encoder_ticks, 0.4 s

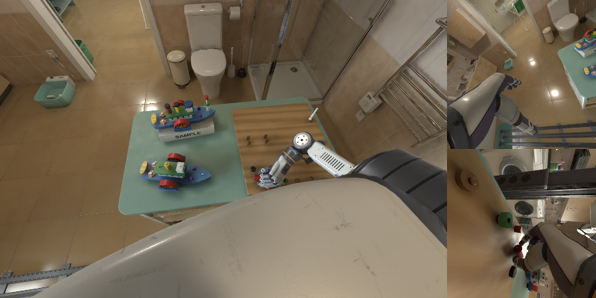R joints -22 43 -2 99 96 -86 -166, 283 -266 24, 39 59 -71, -84 55 0, 15, tips 15 25 124, 15 68 126, 6 43 74, -10 40 66, -21 39 59. L joints -49 78 99 113 95 -103 11, 338 506 532, 0 0 -100, -100 0 0, 96, tips 15 12 123, 21 -106 124, 4 -106 125, -13 -107 122, -28 -104 102. Torso joints 872. Base. Head -23 60. Camera 111 -26 707, 46 -19 -87, -39 -92 0
1803,2540,2029,3175,3141,1070,164,15,15,25,124,15,68,126,6,43,74,-10,40,66,-21,39,59,1495,2938,3179,3329,3123,876,2176,96,15,12,123,21,-106,124,4,-106,125,-13,-107,122,-28,-104,102,872,0,0,2048,1786,2731

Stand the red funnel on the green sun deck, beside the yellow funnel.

1803,2540,2029,3175,3141,1071,164,6,15,31,124,16,58,126,6,43,74,-10,40,66,-21,40,59,1495,2938,3179,3329,3123,876,2176,96,15,12,123,21,-106,124,4,-106,125,-13,-107,122,-28,-104,102,872,0,0,2048,1788,2731
